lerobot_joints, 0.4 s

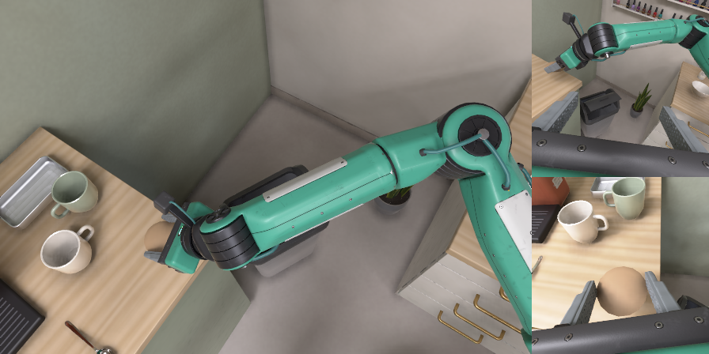R joints 114 32 -109 93 -112 49 59, 767 -102 959, 74 21 -64, 27 -96 -1, 65. L joints 73 34 -27 129 -94 77 24, 455 52 1116, 37 -85 -37, -91 -41 4, 110. Torso joints 432. Camera 436 -49 1641, 31 -34 -89, -83 -56 -7
{"right_j1.pos": 114.0, "right_j2.pos": 32.0, "right_j3.pos": -108.7, "right_j4.pos": 93.5, "right_j5.pos": -112.0, "right_j6.pos": 49.5, "right_j7.pos": 59.4, "right_grip.pos": 59, "left_j1.pos": 73.1, "left_j2.pos": 33.7, "left_j3.pos": -27.2, "left_j4.pos": 129.5, "left_j5.pos": -94.3, "left_j6.pos": 76.8, "left_j7.pos": 24.3, "left_grip.pos": 100, "t1.pos": 431.9}

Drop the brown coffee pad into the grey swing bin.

{"right_j1.pos": 115.4, "right_j2.pos": 37.8, "right_j3.pos": -110.8, "right_j4.pos": 94.8, "right_j5.pos": -112.7, "right_j6.pos": 51.5, "right_j7.pos": 61.1, "right_grip.pos": 51, "left_j1.pos": 73.0, "left_j2.pos": 33.8, "left_j3.pos": -27.2, "left_j4.pos": 129.6, "left_j5.pos": -94.4, "left_j6.pos": 76.7, "left_j7.pos": 24.3, "left_grip.pos": 100, "t1.pos": 432.5}
